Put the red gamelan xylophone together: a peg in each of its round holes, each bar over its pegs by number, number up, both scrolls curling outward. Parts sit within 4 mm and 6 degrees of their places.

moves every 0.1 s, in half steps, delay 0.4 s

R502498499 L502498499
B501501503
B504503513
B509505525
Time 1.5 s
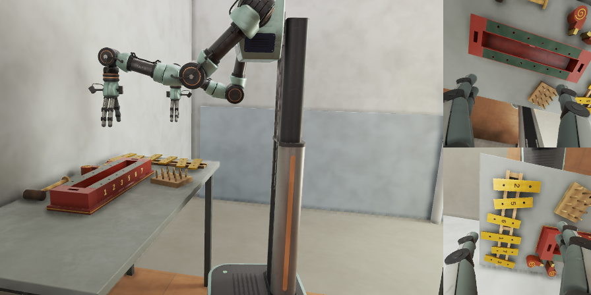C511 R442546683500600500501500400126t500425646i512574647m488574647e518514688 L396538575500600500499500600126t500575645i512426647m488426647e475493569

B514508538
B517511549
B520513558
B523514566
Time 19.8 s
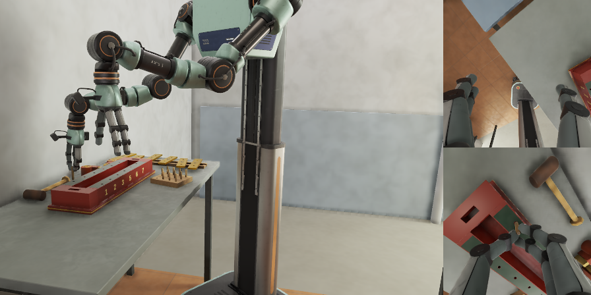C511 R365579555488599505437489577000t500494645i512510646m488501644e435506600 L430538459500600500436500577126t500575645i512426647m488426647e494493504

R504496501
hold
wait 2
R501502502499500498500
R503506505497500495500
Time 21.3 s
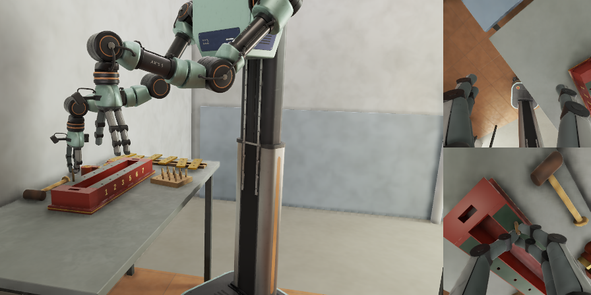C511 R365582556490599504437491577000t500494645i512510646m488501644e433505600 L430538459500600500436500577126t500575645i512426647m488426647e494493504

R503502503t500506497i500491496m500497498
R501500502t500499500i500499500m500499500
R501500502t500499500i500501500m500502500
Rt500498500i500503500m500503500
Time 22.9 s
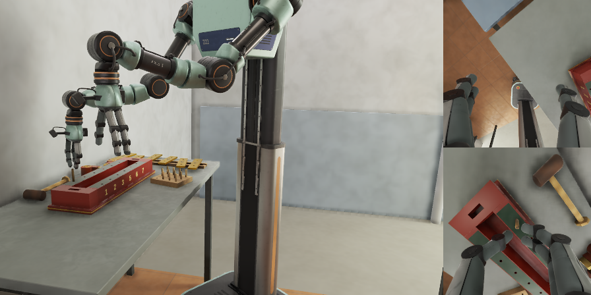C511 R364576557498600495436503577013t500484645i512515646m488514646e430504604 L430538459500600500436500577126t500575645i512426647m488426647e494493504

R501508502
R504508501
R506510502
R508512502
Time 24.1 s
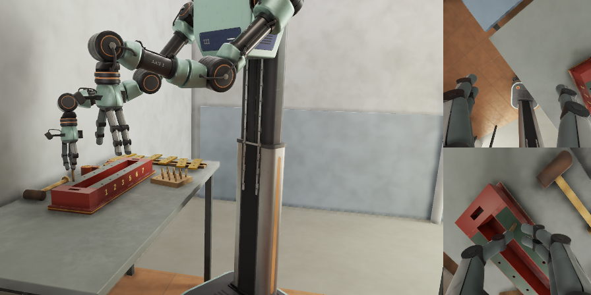C511 R361579558507598484436517575012t500486644i512515646m488514646e423500605 L430538459500600500436500577126t500575645i512426647m488426647e494493504

R510528509
R510528509504500499500
R508526509t500495503
hold
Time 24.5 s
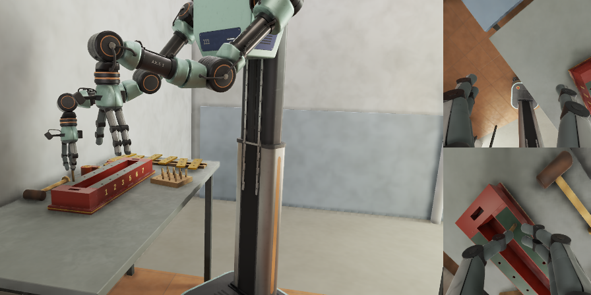C511 R361580558507598484436517575012t500485645i512515646m488514646e423500605 L430538459500600500436500577126t500575645i512426647m488426647e494493504

hold
hold
R509534511t500495503
R511544512506500500500
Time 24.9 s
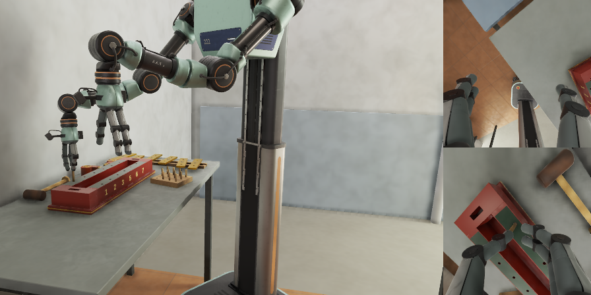C511 R361580558507598484436517575012t500485645i512515646m488514646e423500605 L430538459500600500436500577126t500575645i512426647m488426647e494493504

R511550512
R509546511
R511544512
R512540510
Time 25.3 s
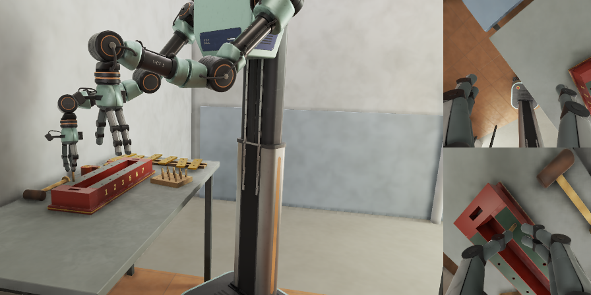C511 R361582558507598484436517575013t500484645i512515646m488514646e423499604 L430538459500600500436500577126t500575645i512426647m488426647e494493504

hold
Rt500494503
hold
hold
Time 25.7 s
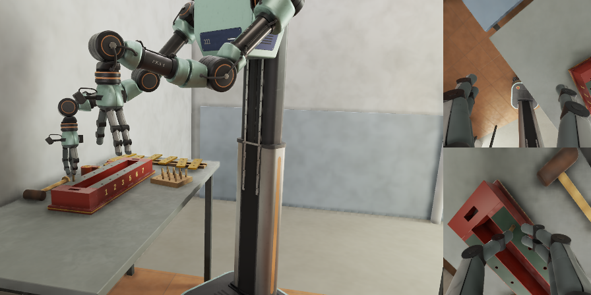C511 R361584558507598484436517575012t500485645i512515646m488514646e422498603 L430538459500600500436500577126t500575645i512426647m488426647e494493504

R510524509504502499500
R507510506502502501500t500493504
R505498506t500493504
R503486503502500501500t500494504
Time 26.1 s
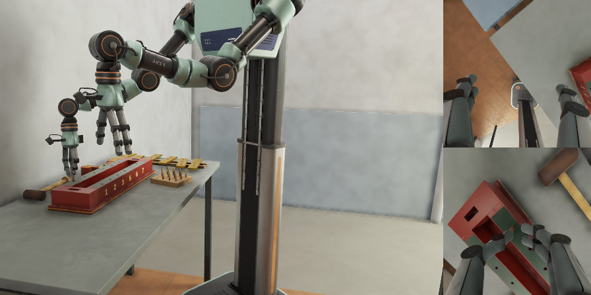C511 R361584558507598484436517575012t500485644i512515646m488514646e421498603 L430538459500600500436500577126t500575645i512426647m488426647e494493504

R506472502501498502500
R511460505501496502500t500500501
R535464523503488505500t500504498
R559474541503480505500t500505497
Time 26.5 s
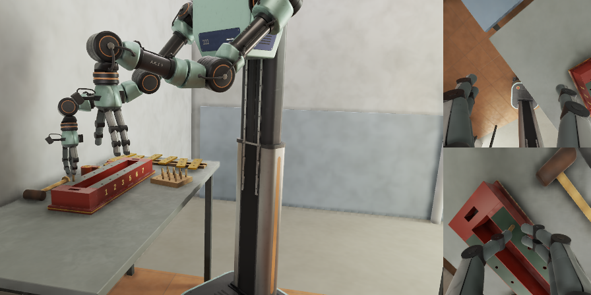C511 R361583559507598484437517575017t500480648i512515646m488514646e423500605 L429538459500600500436500577126t500575645i512426647m488426647e494493504

R580488553502476507500
R589496560504476507500
R594500563505476506500t500501499
R594500563505474506500
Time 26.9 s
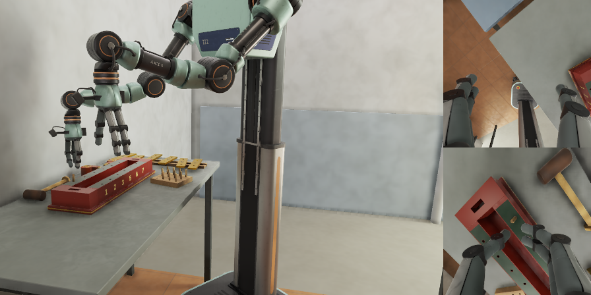C511 R367576563506599486430514570015t500482647i512515646m488514646e431506614 L429538459500600500436500577126t500575645i512426647m488426647e494493504

R594500563504474507500
R592500563504474507500
R591500560503476505500
R594500563503474505500
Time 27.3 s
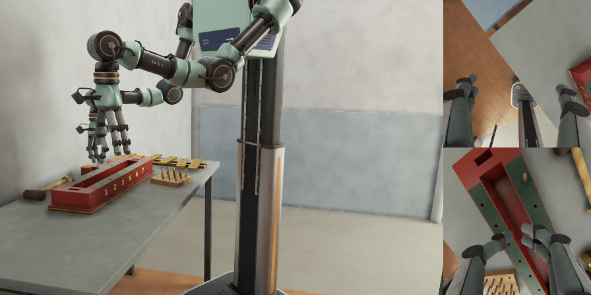C511 R386576576502599489418508556013t500484645i512515646m488514646e448512631 L429538459500600500436500577126t500575645i512426647m488426647e494493504

R596500564504474507500
R592500563504476507500
R594502562504474507500
R589506560504472507500
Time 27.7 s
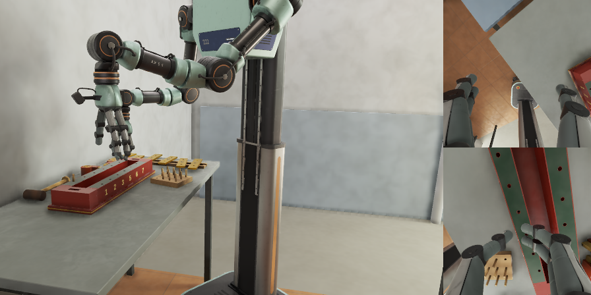C511 R406576589499600492408502540013t500484645i512515646m488514646e464510649 L429538459500600500436500577126t500575645i512426647m488426647e494493504

R582512556504472507500
R571520548504476507500
R558538538503486503500
R544552528
